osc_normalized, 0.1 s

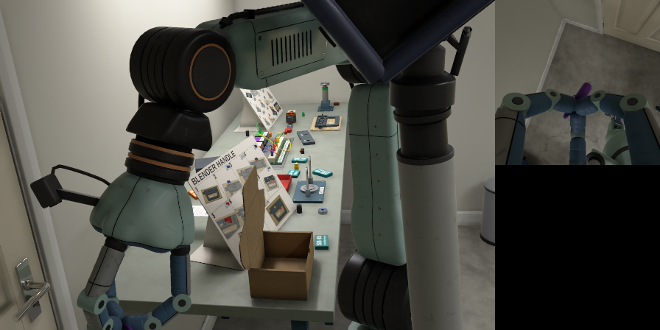R 248 343 1334, 26 36 -90, -11 -91 -40, 1, tips 0 -10 132, 5 2 130, -8 5 132. Base. Camera 26 692 1629, 22 -91 -34, -98 -20 -9

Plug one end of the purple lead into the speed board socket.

[0.000, 0.000, 0.000, 0.000, 0.000, 0.000, 0.99, 0.000, 0.000, 0.000, 0.000, 0.000, 0.000, 0.000, 0.000, 0.000, -0.166, 0.021, -0.001]
